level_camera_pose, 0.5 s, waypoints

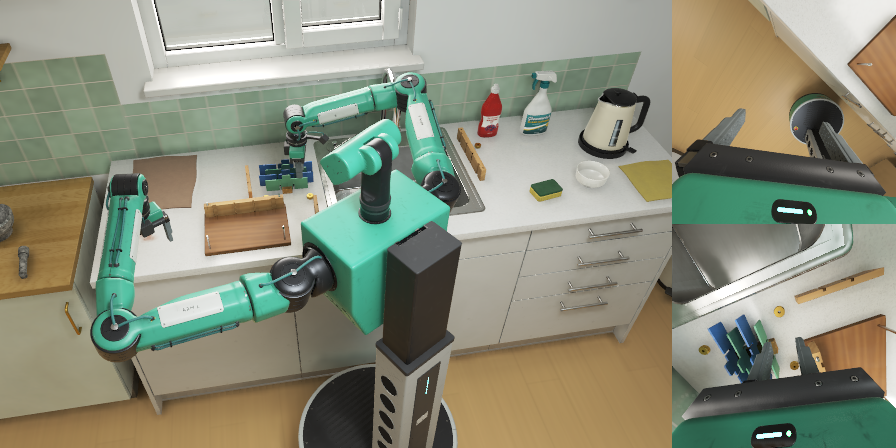R -147 1277 1578, 1 100 0, -2 0 -100, 34. L -526 1152 1108, 0 100 0, 78 0 63, 110. Base. Camera 1408, -1 70 72, 100 2 0
R463819644501600500498500400034 L368788527500600500578500563110 B500500500

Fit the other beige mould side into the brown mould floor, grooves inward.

R513819638501600499547499412034 L369788527500600500578500563110
